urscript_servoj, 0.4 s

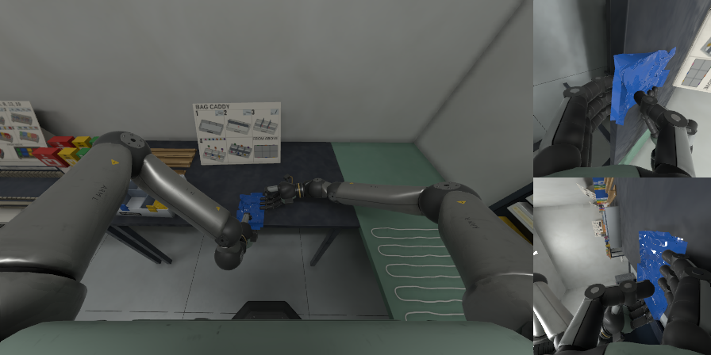R joints 67 34 -111 77 10 41 -117, 558 27 833, 1 98 -21, 0 -21 -98, 19, tips 0 27 111, 23 64 147, 0 64 147, -23 64 147. L joints 87 14 -136 123 -47 -72 4, 455 68 770, 70 -14 -70, 70 -1 71, 22, tips 0 27 146, 23 -14 147, 0 -13 147, -23 -13 147. Torso joints 707. Base. Head 0 49. Camera 133 -1 1430, 66 0 -75, 0 -100 0
servoj([1.1667, 0.5955, -1.9410, 1.3462, 0.1801, 0.7105, -2.0426]) # right
rq_move(216) # right
set_thumb([0.000, 0.027, 0.111]) # right
set_index([0.023, 0.064, 0.147]) # right
set_middle([0.000, 0.064, 0.147]) # right
set_ring([-0.023, 0.064, 0.147]) # right
servoj([1.5122, 0.2515, -2.3695, 2.1419, -0.8202, -1.2586, 0.0684]) # left
rq_move(211) # left
set_thumb([0.000, 0.027, 0.146]) # left
set_index([0.023, -0.014, 0.147]) # left
set_middle([0.000, -0.013, 0.147]) # left
set_ring([-0.023, -0.013, 0.147]) # left
set_torso([0.707])
set_base([0.000, 0.000, 0.0000])
set_head([0.0003, 0.8516])

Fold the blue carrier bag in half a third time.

servoj([1.1615, 0.5929, -1.9401, 1.3406, 0.1815, 0.7139, -2.0419]) # right
rq_move(213) # right
set_index([0.023, 0.066, 0.147]) # right
set_middle([0.000, 0.065, 0.146]) # right
set_ring([-0.023, 0.066, 0.147]) # right
servoj([1.5131, 0.2513, -2.3697, 2.1415, -0.8196, -1.2573, 0.0682]) # left
rq_move(236) # left
set_thumb([0.000, 0.021, 0.146]) # left
set_index([0.023, -0.010, 0.147]) # left
set_middle([0.000, -0.007, 0.146]) # left
set_ring([-0.023, -0.010, 0.147]) # left
